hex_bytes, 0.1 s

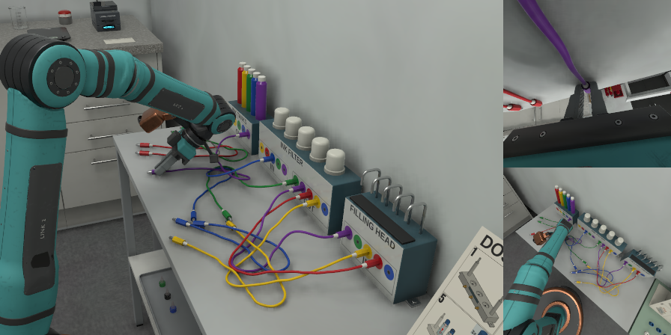R -243 694 1307, -71 70 -10, 14 0 -99, 13. Camera 710, 1 46 89, 100 -2 0

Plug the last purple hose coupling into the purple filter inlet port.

7B581678F8367FE840FF3
